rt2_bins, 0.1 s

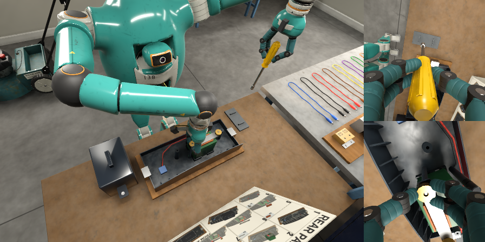R 481 -21 151, -2 1 -100, -95 32 2, 12, tips 0 -15 144, 12 15 146, -12 13 145. L 391 318 364, 0 0 -100, 99 16 0, 13, tips 0 16 145, 12 -12 145, -12 -16 146. Base. Camera 704 -227 742, -46 31 -83, 47 88 6

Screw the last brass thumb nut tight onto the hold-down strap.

0 127 128 128 128 128 82 255 128 127 129 128 129 129 128 129 129 128 128 128 128 128 128 255 128 128 128 128 128 128 128 128 128 128 128 128
